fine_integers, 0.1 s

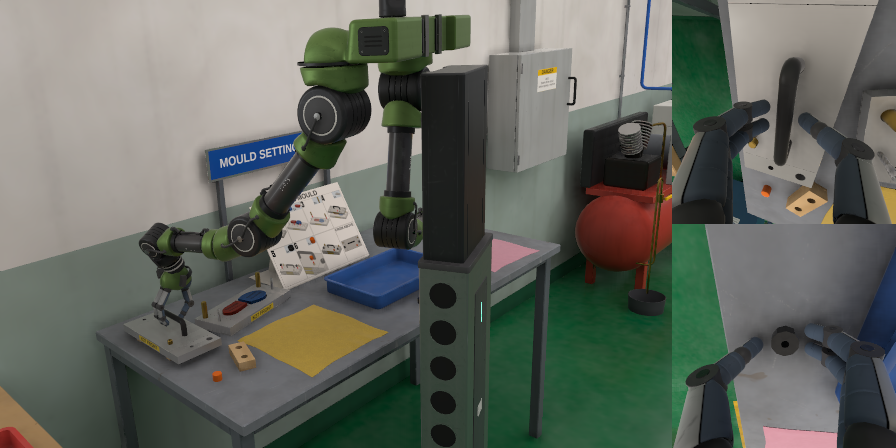R 9 -449 17, 0 0 -100, 99 -17 0, 46, tips 0 -32 145, 12 31 146, -12 31 146. L 653 154 70, 8 24 -97, -33 -91 -26, 31, tips 0 25 145, 12 -23 147, -12 -24 147. Base. Camera -490 1416 833, 42 -86 -30, -90 -42 -5
941,-44903,1663,24033,20224,-2,4569,0,-3219,14535,1151,3065,14609,-1152,3055,14619,65259,15376,7010,-28379,5039,-595,3106,0,2468,14545,1152,-2343,14680,-1151,-2353,14654,0,0,0

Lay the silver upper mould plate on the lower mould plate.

964,-44879,1680,24032,20225,0,4586,0,-3229,14533,1152,3096,14598,-1152,3100,14606,65264,15382,7009,-28381,5036,-598,2246,0,1968,14545,1151,-1843,14681,-1152,-1853,14654,3,3,1
